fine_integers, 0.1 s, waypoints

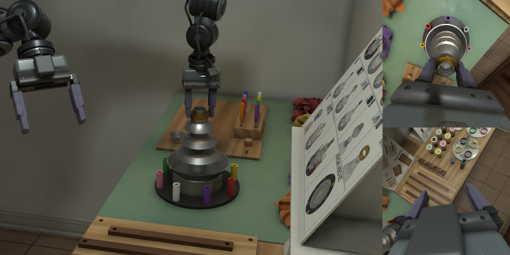R 371 -336 1197, 56 -32 -77, -50 -87 0, 94. L 412 143 1071, 0 -1 -100, -79 -61 0, 51. Camera 1033 -952 1561, -47 79 -39, 86 52 2
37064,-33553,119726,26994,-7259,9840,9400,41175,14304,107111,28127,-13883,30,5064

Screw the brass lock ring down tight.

37043,-33544,119705,27014,-7215,9845,9400,41064,14494,107111,29540,-10754,-41,4156
